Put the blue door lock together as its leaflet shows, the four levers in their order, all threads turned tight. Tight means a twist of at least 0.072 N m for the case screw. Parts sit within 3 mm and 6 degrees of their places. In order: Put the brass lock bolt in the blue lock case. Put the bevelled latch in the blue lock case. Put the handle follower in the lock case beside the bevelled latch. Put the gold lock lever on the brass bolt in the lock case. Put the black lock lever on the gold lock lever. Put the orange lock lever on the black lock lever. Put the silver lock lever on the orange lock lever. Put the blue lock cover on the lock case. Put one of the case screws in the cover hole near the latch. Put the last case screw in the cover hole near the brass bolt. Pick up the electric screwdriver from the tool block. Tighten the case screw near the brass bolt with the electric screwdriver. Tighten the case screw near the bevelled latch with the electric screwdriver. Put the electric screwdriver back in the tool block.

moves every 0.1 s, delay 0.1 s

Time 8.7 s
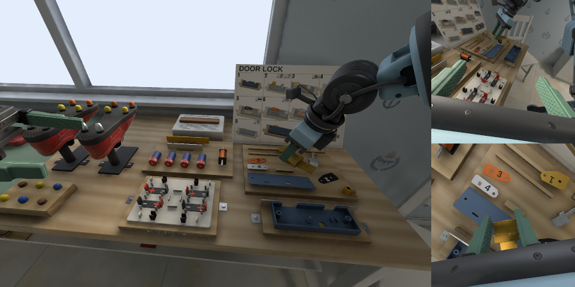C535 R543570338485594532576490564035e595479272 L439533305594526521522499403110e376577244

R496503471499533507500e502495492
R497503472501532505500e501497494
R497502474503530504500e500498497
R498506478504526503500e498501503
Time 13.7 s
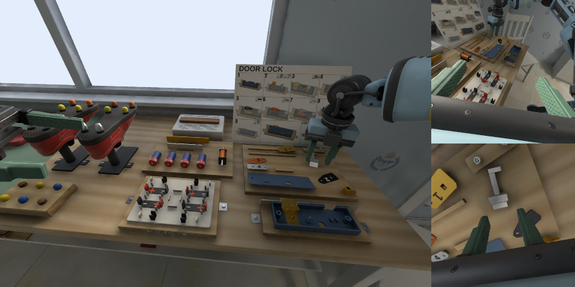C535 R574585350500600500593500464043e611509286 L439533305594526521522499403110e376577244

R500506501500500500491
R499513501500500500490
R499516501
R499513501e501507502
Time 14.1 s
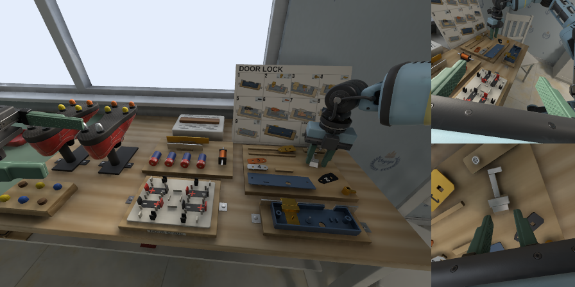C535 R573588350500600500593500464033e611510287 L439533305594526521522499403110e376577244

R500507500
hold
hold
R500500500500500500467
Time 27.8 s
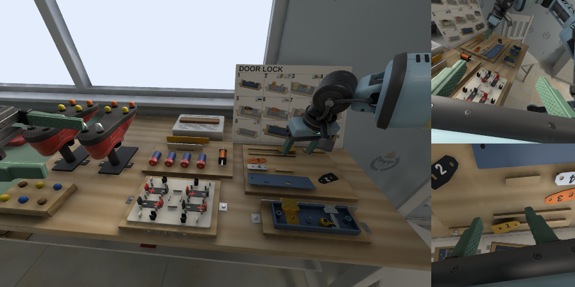C535 R558579356500597524400501493068e610511288 L439533305594526521522499403110e376577244

R500502531486498499500
R501503530490497500500e464518525
R501508523495498500500e476521518
R502512515498499500500e487519511
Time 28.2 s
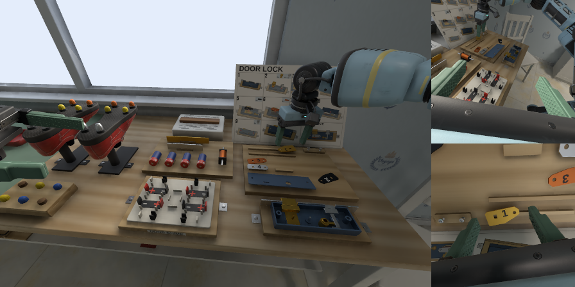C535 R558580369500600502401500488076e593516300 L439533305594526521522499403110e376577244

R501507507e495510505
hold
hold
R501500501
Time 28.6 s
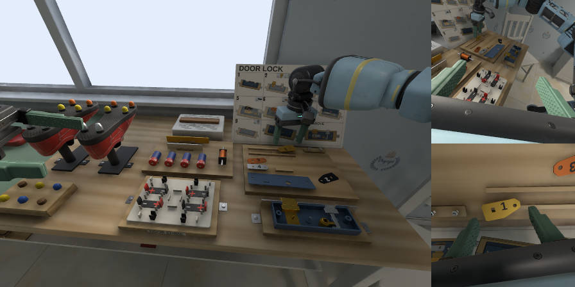C535 R558583373500600500401500487076e590521303 L439533305594526521522499403110e376577244

hold
hold
R500500500500500500497
R500502500
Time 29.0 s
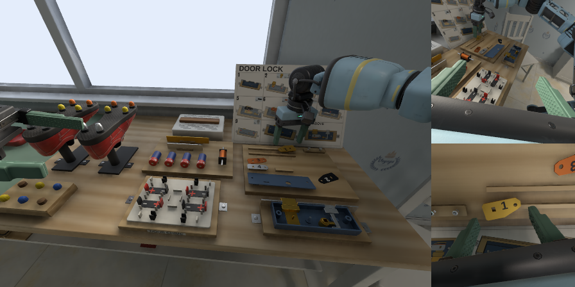C535 R558583373500600500401500487076e590521303 L439533305594526521522499403110e376577244

R500505501500500499497
R501506501
R501506501
R501506501
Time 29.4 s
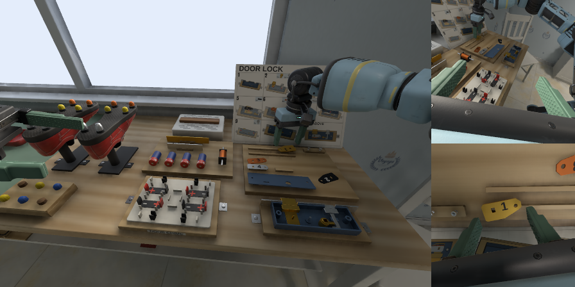C535 R558585373501600500401501487070e589522303 L439533305594526521522499403110e376577244

R500506501
R500505500
R500505500
R500505500
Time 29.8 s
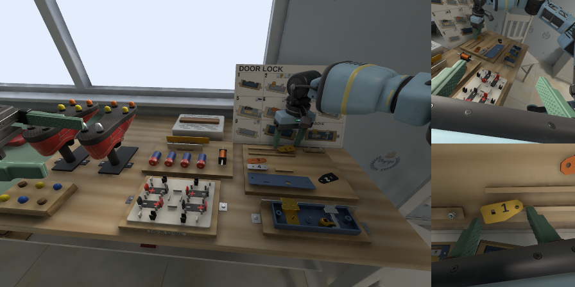C535 R558587374501600500401501487070e589523304 L439533305594526521522499403110e376577244

R500505500
hold
hold
hold
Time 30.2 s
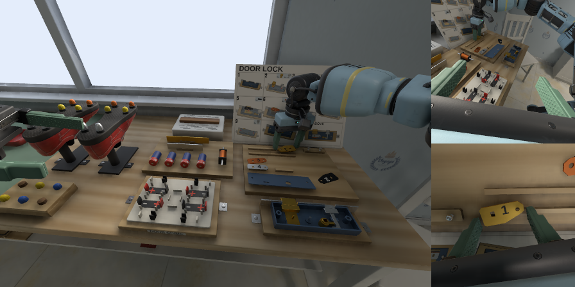C535 R558589374500600500401500487070e589523304 L439533305594526521522499403110e376577244

R500500500500500500460
R500499500500500500460
R500499500500500500460
R500499500500500500490
R500500500500500500490
R500500500500500500490
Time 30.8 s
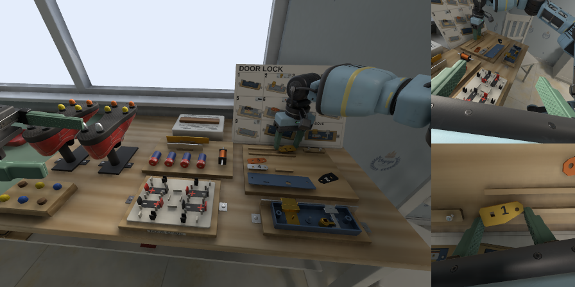C535 R558589374500600500401500487062e589523304 L439533305594526521522499403110e376577244

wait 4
R500489500
R500478499500502500500
R498473491501513500500
R496477482503525500500
R495485477506533502500e527484483
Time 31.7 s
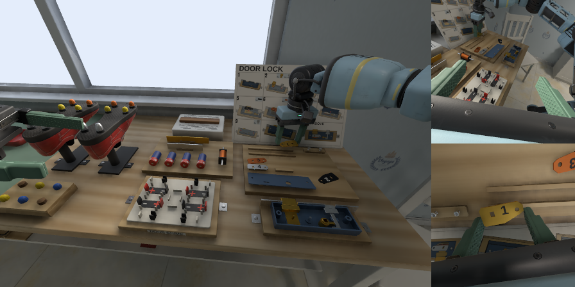C535 R558582372500600500400500495062e590519302 L439533305594526521522499403110e376577244

R494493475508537503500
R494497475511538505500
R493496475513538507500
R494496476514538509500e527491477
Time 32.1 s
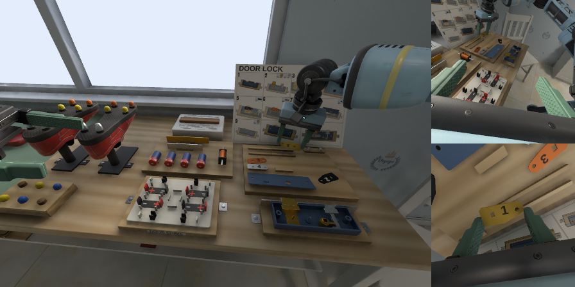C535 R555577362500599513411494545062e602512294 L439533305594526521522499403110e376577244

R494496476513537510500e524495479
R494497476512536512500e521498481
R493497475510536515500e519500483
R493498473507537516500e517501485
